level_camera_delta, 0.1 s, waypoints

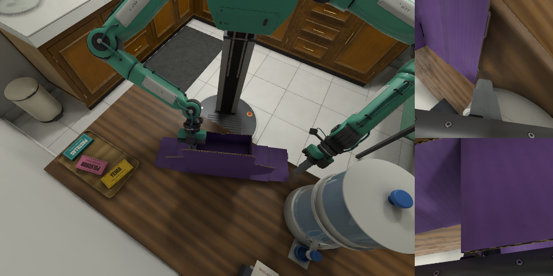R -43 768 303, 0 74 -68, 99 -10 -11, 3. L 388 743 240, -53 77 -36, 84 52 -11, 0. Base. Camera 806, 2 89 46, 100 -3 0

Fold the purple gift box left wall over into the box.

R500505500499500498497 L502520497499500503500 B500500500
